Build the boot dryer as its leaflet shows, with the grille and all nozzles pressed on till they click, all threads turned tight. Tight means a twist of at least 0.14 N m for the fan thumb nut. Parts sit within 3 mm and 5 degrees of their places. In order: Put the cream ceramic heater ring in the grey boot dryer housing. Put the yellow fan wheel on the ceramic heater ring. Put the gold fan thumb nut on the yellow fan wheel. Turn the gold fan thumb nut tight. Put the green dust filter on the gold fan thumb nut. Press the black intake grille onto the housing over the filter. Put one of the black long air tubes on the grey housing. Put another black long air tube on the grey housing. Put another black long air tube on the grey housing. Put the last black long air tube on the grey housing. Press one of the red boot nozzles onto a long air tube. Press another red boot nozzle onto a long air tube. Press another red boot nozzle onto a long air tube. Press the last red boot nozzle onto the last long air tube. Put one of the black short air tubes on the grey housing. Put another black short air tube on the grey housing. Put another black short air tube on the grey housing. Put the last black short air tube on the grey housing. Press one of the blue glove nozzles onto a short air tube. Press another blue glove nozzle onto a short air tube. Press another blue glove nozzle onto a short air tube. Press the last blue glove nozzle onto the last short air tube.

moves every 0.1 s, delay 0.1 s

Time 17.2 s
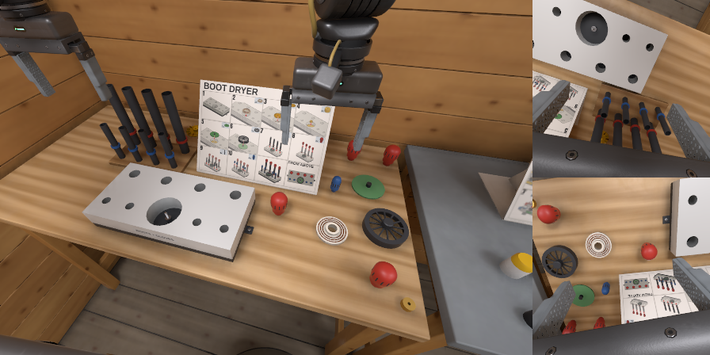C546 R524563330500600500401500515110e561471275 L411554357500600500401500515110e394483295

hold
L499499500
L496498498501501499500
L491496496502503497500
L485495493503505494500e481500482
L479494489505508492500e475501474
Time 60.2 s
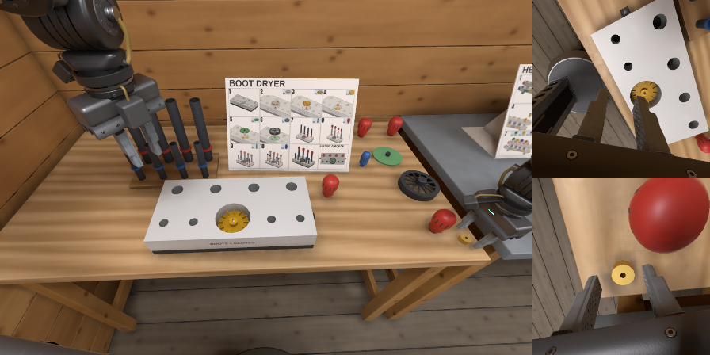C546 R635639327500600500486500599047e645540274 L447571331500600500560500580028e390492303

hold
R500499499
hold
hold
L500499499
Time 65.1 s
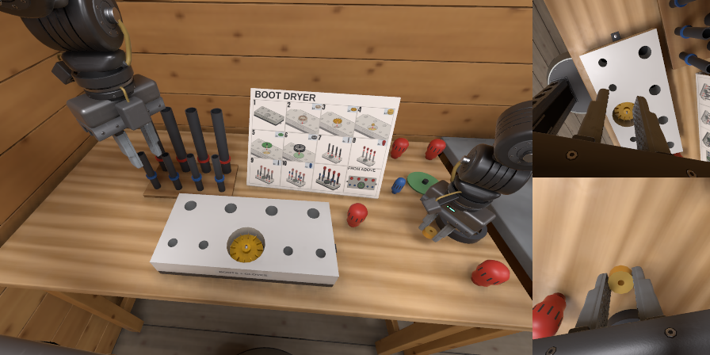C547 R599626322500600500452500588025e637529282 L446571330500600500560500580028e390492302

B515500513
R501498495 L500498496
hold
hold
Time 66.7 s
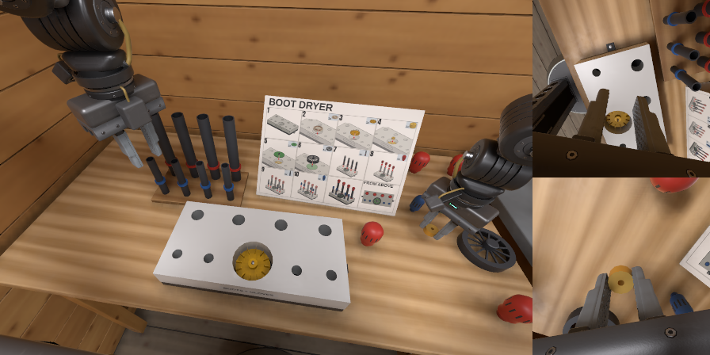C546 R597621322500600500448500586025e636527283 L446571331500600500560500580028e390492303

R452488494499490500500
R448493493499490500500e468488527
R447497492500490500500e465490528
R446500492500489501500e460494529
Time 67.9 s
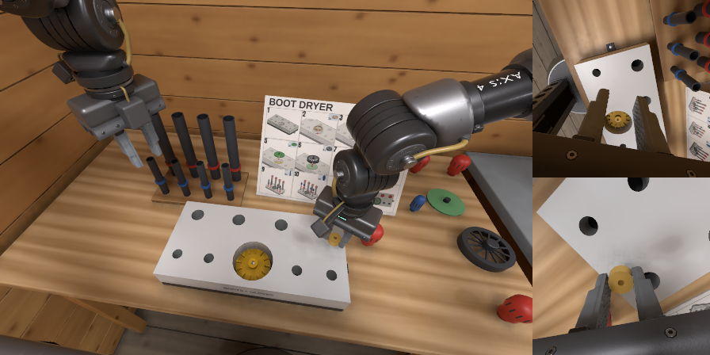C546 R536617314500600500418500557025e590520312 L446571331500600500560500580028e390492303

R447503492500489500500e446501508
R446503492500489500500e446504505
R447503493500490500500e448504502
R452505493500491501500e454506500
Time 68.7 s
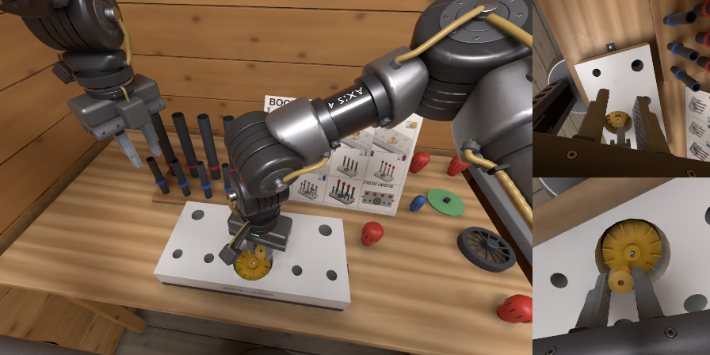C546 R496621309500600499405500532025e550523316 L446571331500600500560500580028e391492303

R495510499
R500506500
hold
hold
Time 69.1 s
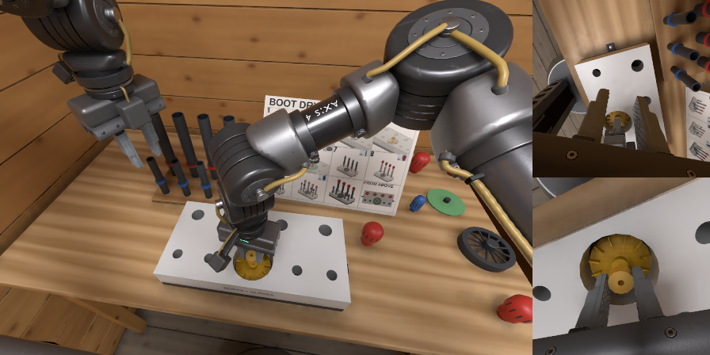C546 R492625308500600499405500530025e546526316 L446571331500600500560500580028e391492303

hold
hold
R501505500
R501510499501499500500
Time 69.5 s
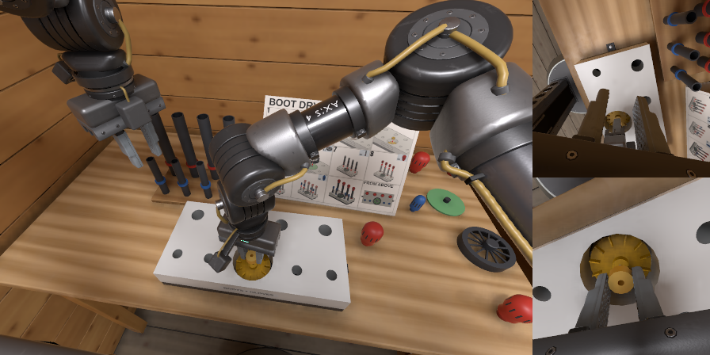C546 R492625308500600500405500530025e546526316 L446571331500600500560500580028e390492303

R501511499
R500509500
R500507500
R500505500
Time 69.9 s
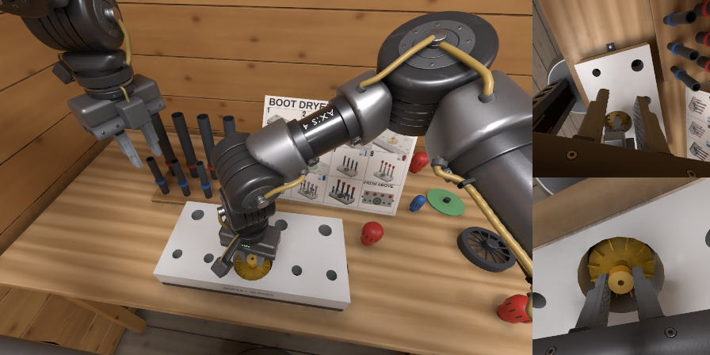C546 R493629308500600500404500529025e545529316 L446571331500600500560500580028e390492303

hold
R500501500
hold
hold
R500501500500500501504
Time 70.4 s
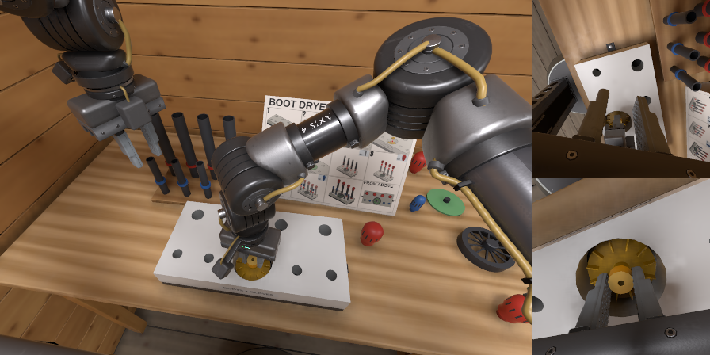C546 R493630308500600500404500529025e545530317 L446571331500600500560500580028e390492304

R500500500500504501500
R500500500500523500500
R500500500500544500500
R500500500500555500500
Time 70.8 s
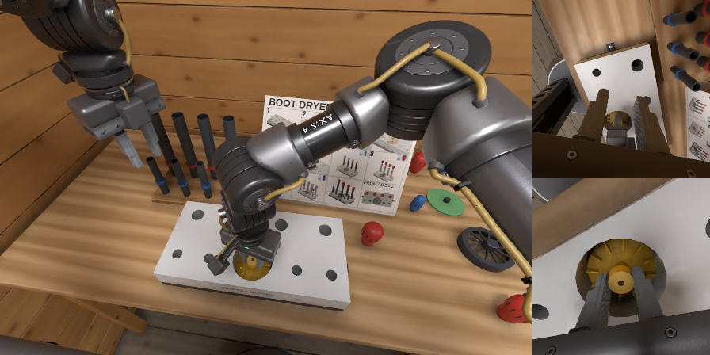C546 R493630308500600500408500540025e545531317 L446571331500600500560500580028e390492303

R500500500500558501500
R500500500500558501500
R500500500500558500500
R500500500500558500500e502509502
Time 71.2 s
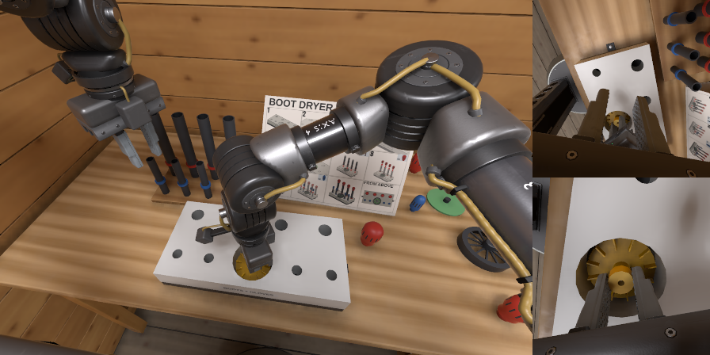C546 R493630308500600500473500596025e547535318 L446571331500600500560500580028e390492303

R500500500500558500500e498498499
R500500500500559500500e499496499
R500500500500559500500
R500500501500558500500e500500500
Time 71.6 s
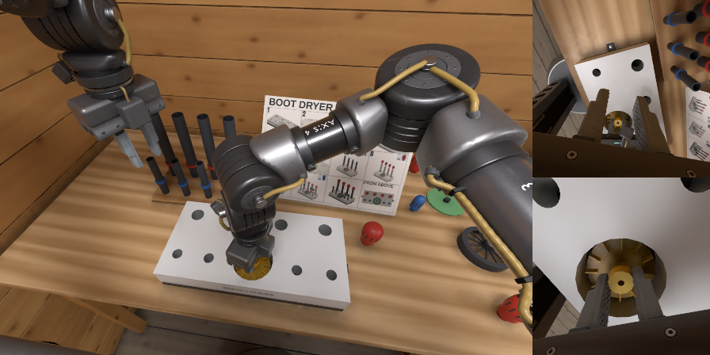C546 R493630308500600500552500585025e547536319 L446571331500600500560500580028e390492304

R500500501500558500500e498496499
R500500500500559500500
R500500500500559500500e498499499
R500500500500558500500e499496499
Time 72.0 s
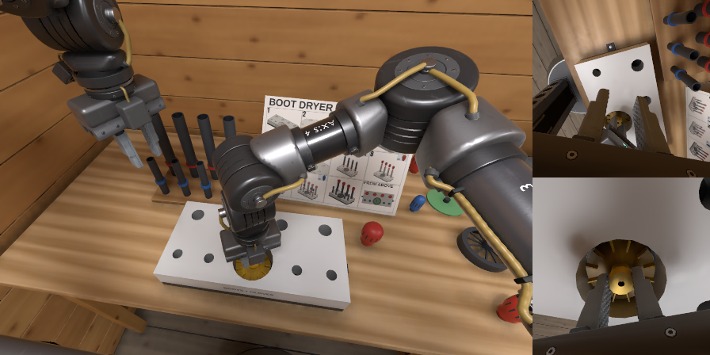C546 R493630308500600500598500520025e548537319 L446571331500600500560500580028e390492304

R500500500500557500500
R500500500500558500500e501504501
R500500500500558500500e498496499
R500500500500558500500
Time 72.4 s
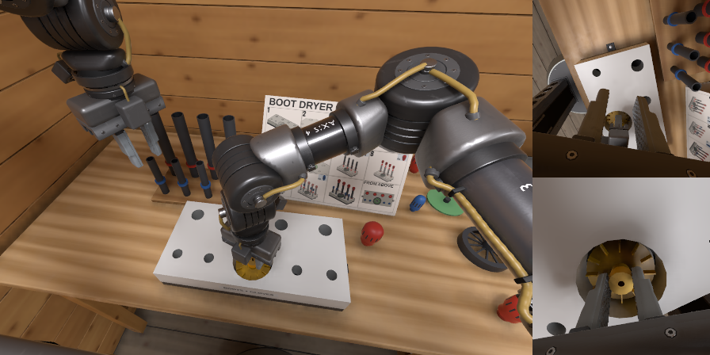C546 R493630308500600500582500443025e548537319 L446571331500600500560500580028e390492303

R500500500500558500500
R500500500500559500500e500499500
R500500500500558500500e499495499
R500500500500557500500
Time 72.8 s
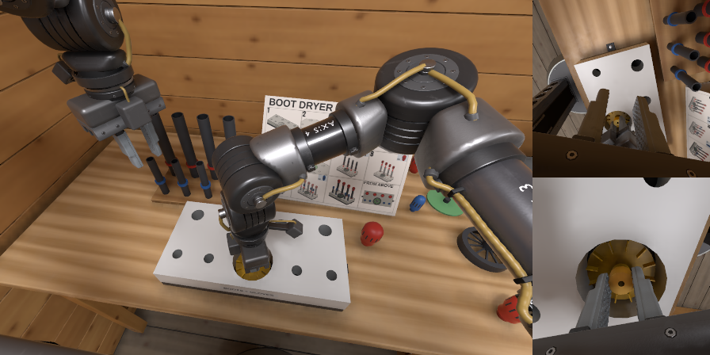C546 R493630308500600500515500401025e547537319 L446571331500600500560500580028e390492303

R500500500500558500500e500501500
R500500500500558500500e498496499
R500500500500555500500
R500500500500535500500
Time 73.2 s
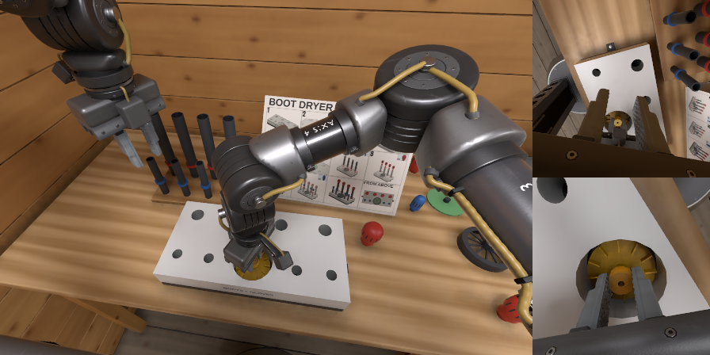C546 R493630308500600500439500421025e547537318 L446571331500600500560500580028e390492303

hold
hold
hold
R500500501500501500510
R500500501500501500508
